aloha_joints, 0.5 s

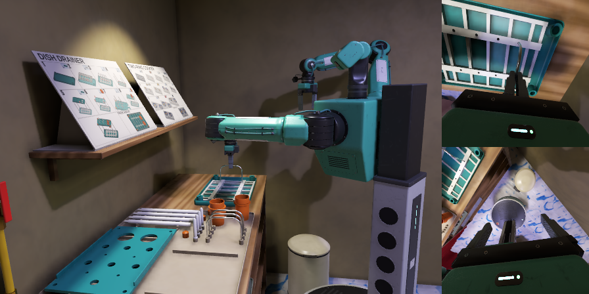R joints 162 37 -131 120 -38 79 -123, 399 -180 425, 0 0 -100, 0 -100 0, 110. L joints 91 24 -98 79 91 -82 90, 680 113 119, 1 0 -100, 59 -81 0, 4. Torso joints 598. Base. Camera -530 1232 546, 74 -64 -19, -66 -75 -4
[1.581, 0.427, -1.715, 1.374, 1.595, -1.431, 1.580, 0.04, 2.836, 0.646, -2.294, 2.100, -0.669, 1.382, -2.154, 1.00, 0.598, 0.000, 0.000, 0.000]

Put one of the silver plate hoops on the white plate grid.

[1.561, 0.426, -1.719, 1.372, 1.580, -1.415, 1.581, 0.00, 2.836, 0.646, -2.294, 2.100, -0.669, 1.382, -2.154, 1.00, 0.598, 0.000, 0.000, 0.000]
